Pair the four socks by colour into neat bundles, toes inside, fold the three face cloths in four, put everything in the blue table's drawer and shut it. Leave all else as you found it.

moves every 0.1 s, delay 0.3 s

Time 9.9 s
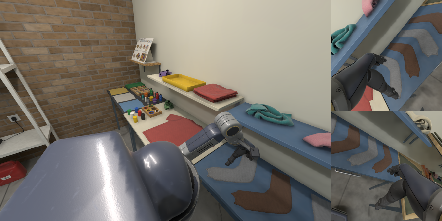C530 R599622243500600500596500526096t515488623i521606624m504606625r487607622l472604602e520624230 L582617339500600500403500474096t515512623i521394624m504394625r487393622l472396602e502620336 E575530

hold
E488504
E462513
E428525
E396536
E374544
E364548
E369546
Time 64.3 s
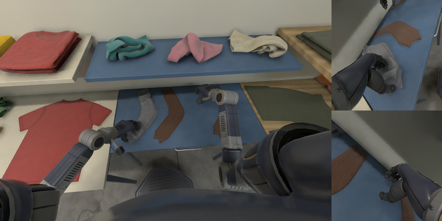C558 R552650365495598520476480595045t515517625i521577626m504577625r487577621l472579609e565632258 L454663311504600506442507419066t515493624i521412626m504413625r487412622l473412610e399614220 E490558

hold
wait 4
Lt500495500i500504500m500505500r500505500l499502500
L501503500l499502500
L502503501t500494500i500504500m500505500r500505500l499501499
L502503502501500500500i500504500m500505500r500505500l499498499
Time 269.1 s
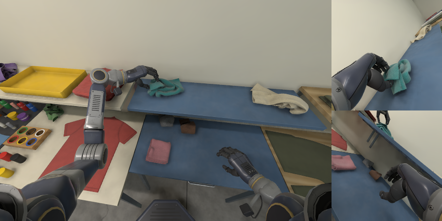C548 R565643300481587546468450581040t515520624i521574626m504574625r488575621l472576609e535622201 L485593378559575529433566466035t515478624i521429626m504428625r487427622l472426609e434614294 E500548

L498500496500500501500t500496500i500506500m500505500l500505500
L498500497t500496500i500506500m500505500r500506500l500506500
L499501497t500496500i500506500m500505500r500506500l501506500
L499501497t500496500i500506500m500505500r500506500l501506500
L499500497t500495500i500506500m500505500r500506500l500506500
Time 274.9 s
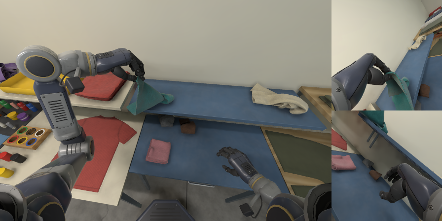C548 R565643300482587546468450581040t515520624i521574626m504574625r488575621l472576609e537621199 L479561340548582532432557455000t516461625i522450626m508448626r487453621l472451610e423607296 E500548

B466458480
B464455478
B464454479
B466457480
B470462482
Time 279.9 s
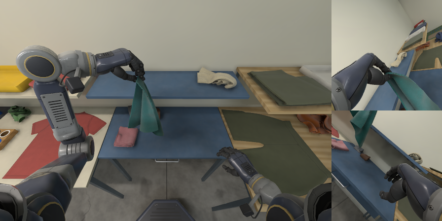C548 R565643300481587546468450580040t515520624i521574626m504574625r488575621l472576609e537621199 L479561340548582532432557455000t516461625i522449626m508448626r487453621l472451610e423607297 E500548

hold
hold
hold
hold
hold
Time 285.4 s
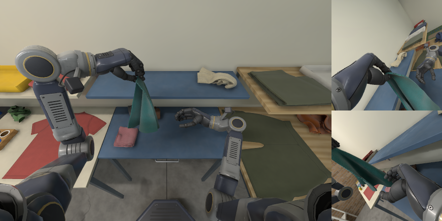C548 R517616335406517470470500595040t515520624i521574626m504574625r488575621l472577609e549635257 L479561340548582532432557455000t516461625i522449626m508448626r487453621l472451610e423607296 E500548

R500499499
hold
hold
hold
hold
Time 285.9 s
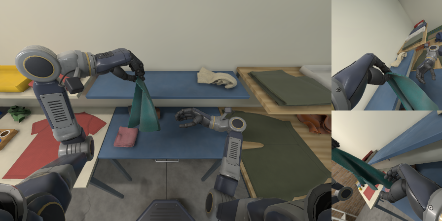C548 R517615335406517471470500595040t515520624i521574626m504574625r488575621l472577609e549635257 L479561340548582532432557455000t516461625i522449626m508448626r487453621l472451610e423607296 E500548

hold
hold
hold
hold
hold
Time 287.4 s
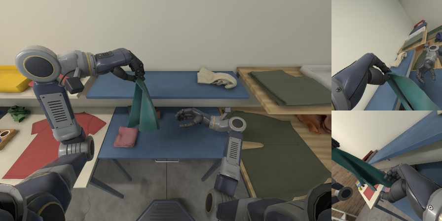C548 R517615335406517471470500595040t515520624i521574626m504574625r488575621l472577609e549635257 L479561340548582532432557455000t516461625i522449626m508448626r487453621l472451610e423607296 E500548

hold
hold
hold
hold
hold
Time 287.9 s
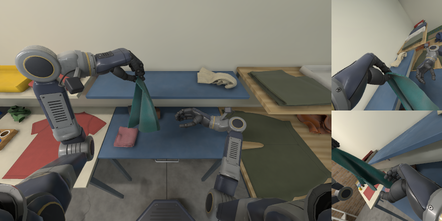C548 R517615335406517471470500595040t515520624i521574626m504574625r488575621l472577609e549635257 L479561340548582532432557455000t516461625i522449626m508448626r487453621l472451610e423607296 E500548

hold
hold
hold
hold
hold
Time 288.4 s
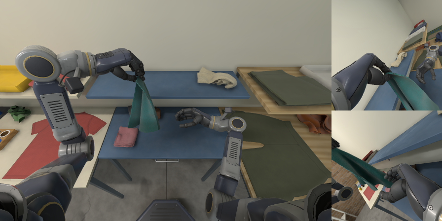C548 R517615335406517471470500595040t515520624i521574626m504574625r488575621l472577609e549635257 L479561340548582532432557455000t516461625i522449626m508448626r487453621l472451610e423607296 E500548

hold
hold
hold
hold
hold
hold
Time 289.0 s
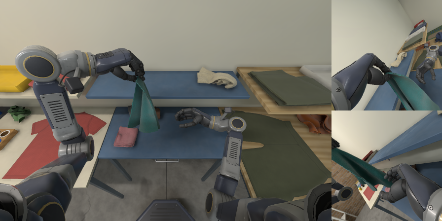C548 R517615335406517471470500595040t515520624i521574626m504574625r488575621l472577609e549635257 L479561340548582532432557455000t516461625i522449626m508448626r487453621l472451610e423607296 E500548

hold
hold
hold
hold
hold
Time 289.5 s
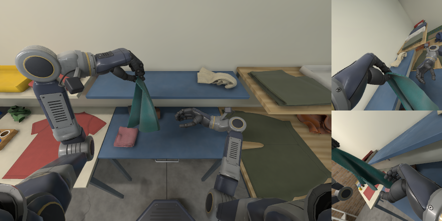C548 R517615335406517471470500595040t515520624i521574626m504574625r488575621l472577609e549635257 L479561340548582532432557455000t516461625i522449626m508448626r487453621l472451610e423607296 E500548

hold
hold
hold
hold
hold
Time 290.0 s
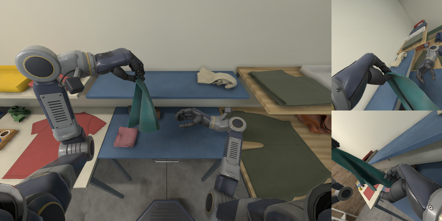C548 R517615335406517471470500595040t515520624i521574626m504574625r488575621l472577609e549635257 L479561340548582532432557455000t516461625i522449626m508448626r487453621l472451610e423607296 E500548

hold
hold
hold
hold
hold
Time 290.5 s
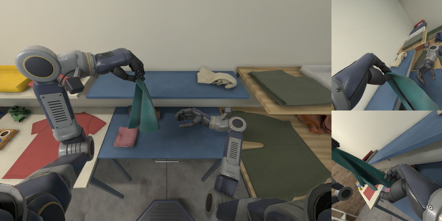C548 R517615335406517471470500595040t515520624i521574626m504574625r488575621l472577609e549635257 L479561340548582532432557455000t516461625i522449626m508448626r487453621l472451610e423607296 E500548

hold
hold
hold
hold
hold
R498500497500501500500
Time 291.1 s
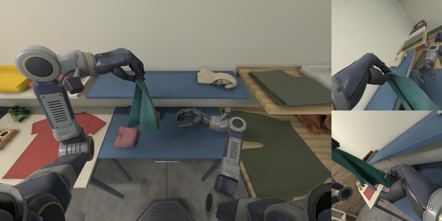C548 R517615335406517471470500595040t515520624i521574626m504574625r488575621l472577609e549635257 L479561340548582532432557455000t516461625i522449626m508448626r487453621l472451610e423607296 E500548

R495501495500503500500
R491502492501507500500
R487503489501509500500
R483503486500511501500
R482503485500512501500
R481504485500512500500
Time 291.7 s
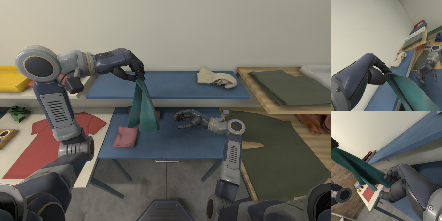C548 R515616334405518476476500597040t515520624i521574626m504574625r488575621l472577609e549636251 L479561340548582532432557455000t516461625i522449626m508448626r487453621l472451610e423607296 E500548

R482504486500512500500
R483504487500512500500
R485503488500511501500
R489502491501508501500
R494501494501504500500
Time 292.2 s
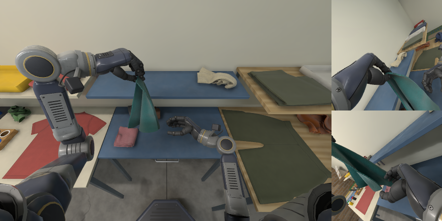C548 R505618328402518497497500600040t515519624i521574626m504574625r488575621l472577609e556636229 L479561340548582532432557455000t516461625i522449626m508448626r487453621l472451610e423607296 E500548

R498500497500502500500
hold
hold
hold
R496500499
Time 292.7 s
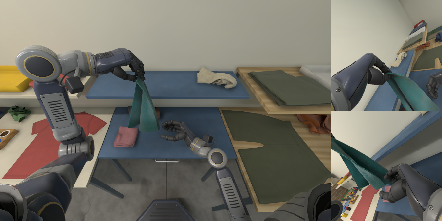C548 R499620325402517510510500600040t515519624i521574626m504574625r488575621l472577609e562633219 L479561340548582532432557455000t516461625i522449626m508448626r487453621l472451610e423607297 E500548

R491501500
R486502500
R481503500
R479504501
R480503501
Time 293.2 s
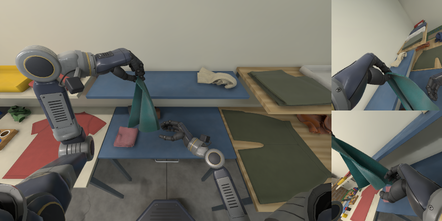C548 R497620325402517510510499600040t515519624i521574626m504574625r488575621l472577609e562633220 L479561340548582532432557455000t516461625i522449626m508448626r487453621l472451610e423607296 E500548

R484502500
R490501500
R496500500
R499500499
hold
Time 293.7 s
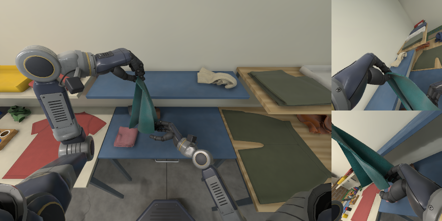C548 R487622326402517510510500600040t515519624i521574626m504574625r488575621l472577609e562634224 L479561340548582532432557455000t516461625i522449626m508448626r487453621l472451610e423607296 E500548

hold
hold
hold
hold
hold
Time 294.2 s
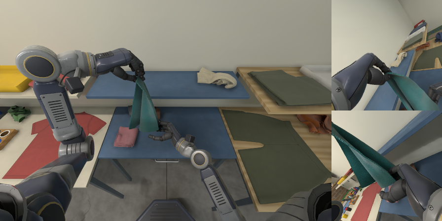C548 R486622326402517510510500600040t515519624i521574626m504574625r488575621l472577609e562634224 L479561340548582532432557455000t516461625i522449626m508448626r487453621l472451610e423607296 E500548

hold
hold
hold
hold
hold
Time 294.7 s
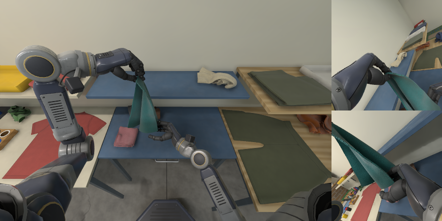C548 R486622326402517510510500600040t515519624i521574626m504574625r488575621l472577609e562634224 L479561340548582532432557455000t516461625i522449626m508448626r487453621l472451610e423607296 E500548

hold
hold
hold
hold
hold
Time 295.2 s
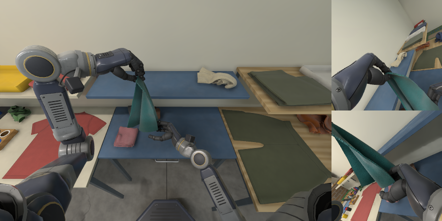C548 R486622326402517510510500600040t515519624i521574626m504574625r488575621l472577609e562634224 L479561340548582532432557455000t516461625i522449626m508448626r487453621l472451610e423607296 E500548

hold
hold
hold
hold
hold
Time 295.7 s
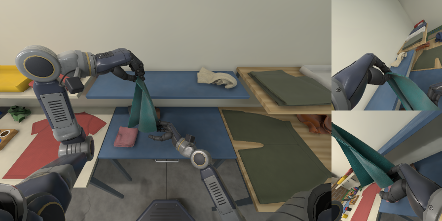C548 R486622326402517510510500600040t515519624i521574626m504574625r488575621l472577609e562634224 L479561340548582532432557455000t516461625i522449626m508448626r487453621l472451610e423607296 E500548

hold
hold
hold
hold
hold
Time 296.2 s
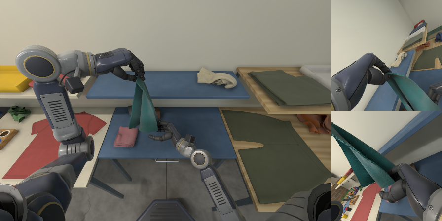C548 R486622326402517510510500600040t515519624i521574626m504574625r488575621l472577609e562634224 L479561340548582532432557455000t516461625i522449626m508448626r487453621l472451610e423607296 E500548

hold
hold
hold
hold
hold
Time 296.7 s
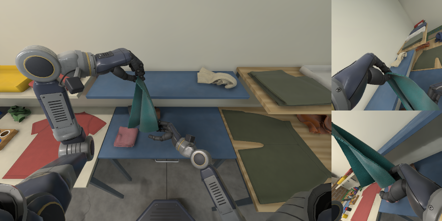C548 R486622326402517510510500600040t515519624i521574626m504574625r488575621l472577609e562634224 L479561340548582532432557455000t516461625i522449626m508448626r487453621l472451610e423607296 E500548

hold
hold
hold
R501500500t500505500i500494500m500495500r500495500l500494500
R502500500
R502499501t500505500i500494500m500495500r500495500
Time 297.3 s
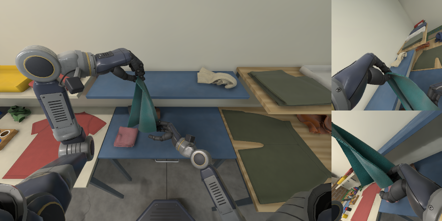C548 R486622326402517510510500600040t515519624i521574626m504574625r488575621l472577609e562634224 L479561340548582532432557455000t516461625i522449626m508448626r487453621l472451610e423607296 E500548

R502499501t500504500i500494500m500495500r500495500l500495500
R502499501t500503500i500494500m500495500r500495500l500495500
R502499500t500503500i500494500m500495500r500495500l500495500
R502499500t500504500i500494500m500495500r500495500l500495500
R502500501t500504500i500494500m500495500r500495500l500495500
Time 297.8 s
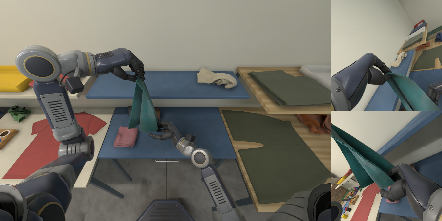C548 R486622327402517510510500600029t515524624i521568626m504569625r488569621l472571609e562635225 L479561340548582532432557455000t516461625i522449626m508448626r487453621l472451610e423607296 E500548

R502500501499500500500t500504500i500494500m500495500r500495500l500495500
R502499501t499504500i500494500m500495500r500495500l500495500
Rt499504500i500493500m500495500r500495500l500495500
R502499501t500504500i500493499m500495500r500495500l500495500
Rt500505500i500493498m500495500r500495500l500495500
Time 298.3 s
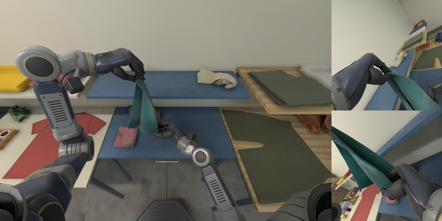C548 R487622328402517510510500600014t516530624i521558626m504560625r488561621l472562609e561635225 L479561340548582532432557455000t516461625i522449626m508448626r487453621l472451610e423607296 E500548

R502499500t500505500i500494498m500495500r500495500l501495500
R501499500t500505500m500495500r500495500l501495500
Rt500507500i499496499m500495500r500495500l500495500
R500500499t500508499m500495500r500495500
Rt500506499i499498500m500499500l500498500
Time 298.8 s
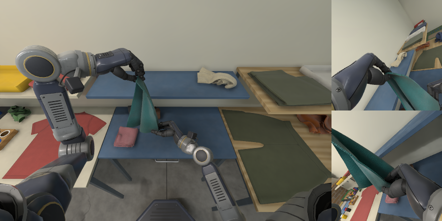C548 R488622328402517510510501600002t515535625i522551625m504553626r488553622l472554609e561635226 L479561340548582532432557455000t516461625i522449626m508448626r487453621l472451610e423607296 E500548

Rt502520493i498489496m500495497
Rt504534485i498481492m501491495
Rt506543476i497475488m501488493
hold
hold
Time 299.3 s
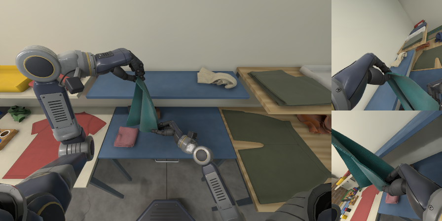C548 R488622329402517510510501600000t515537626i521551626m504549626r487547622l472549609e560635226 L479561340548582532432557455000t516461625i522449626m508448626r487453621l472451610e423607296 E500548

hold
Rm500488493
hold
hold
hold
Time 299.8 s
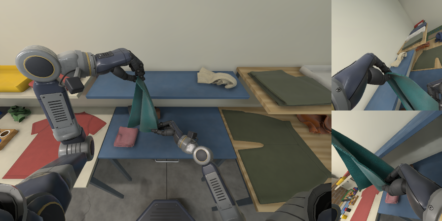C548 R488622329402517510510501600000t515538625i522550626m505549626r487547622l472549609e560635226 L479561340548582532432557455000t516461625i522449626m508448626r487453621l472451610e423607296 E500548

Rt506542477m502489494
hold
hold
hold
hold
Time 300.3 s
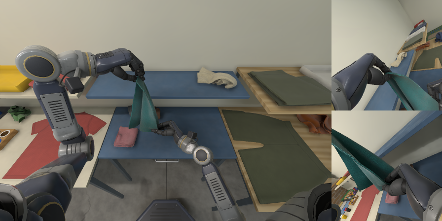C548 R488622329402517510510501600000t515539625i522550626m504547625r487547622l472549609e560635226 L479561340548582532432557455000t516461625i522449626m508448626r487453621l472451610e423607296 E500548

R503500498501500498500 L500501498500499499500
R506500498501500496500 L498503498499499499500
R511500498502501494500 L496506497497498498500
R516501498502502492500 L494510496496496496500
R519501497503502489500 L493513496496495495500
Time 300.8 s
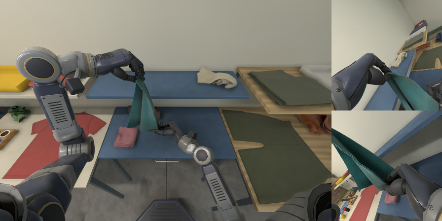C548 R488622329402519510510500600000t515539625i522550626m505548626r487547622l472549609e561635226 L479561340548582532432558454000t516461625i522449626m508448626r487453621l472451610e423607296 E500548

R521500497503502487500 L492515496495494495500
R521499498503502487500 L493516496495494495500
R521499498504502487500 L493516495495494495500
R520498498504501487500 L493516495495494494500
R520497498503501487500 L493517496495494494500
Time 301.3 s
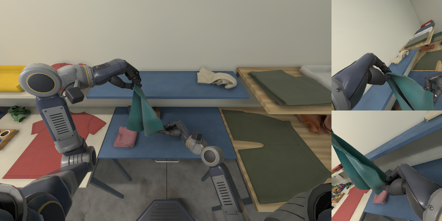C548 R497623328407535514512494599000t515539625i522551626m505548626r487547622l472549609e561634223 L476567338552580530441559445000t516461625i522449626m508448626r487453621l472451610e424615290 E500548

R519497498503502487500t505541477 L494518495495495495500
R519498498504502487500 L494519495495495495500
R518498498504502487500 L495519495495494495500
R517497497504502487500 L496519495495494495500
R516496498504502487500 L497520494495494494500
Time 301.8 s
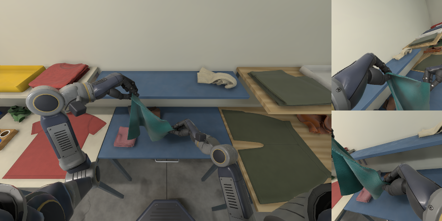C548 R510623328421558520513483598000t515540625i522551626m505548626r487547622l472549609e560634223 L472578336557577528455558433000t515461625i522449626m508448626r487453621l472451610e428624278 E500548

R516496499503503487500 L498521494495494494500
R515495499503502487500 L499522494495494495500
R514494498503502487500 L498523495495494495500
R513493498504502487500 L499523494495495494500m497513493
R511493498504502486500 L499523494495494494500
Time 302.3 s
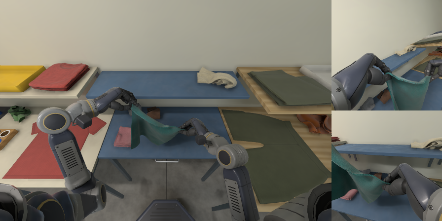C548 R520622328439574528512473596000t515540625i522551626m505548626r487547622l472549609e559634223 L470589334563573528470556423000t515461625i522449626m508447626r487453621l472451610e435633264 E500548

R511494499503502486500 L500523494495494495500
R511493499503502487500 L501524494495495495500
R510493499503502487500 L502524494495495495500
R509493499504502487500 L503524494495494495500
R507493499503501488500 L504522494495494495500
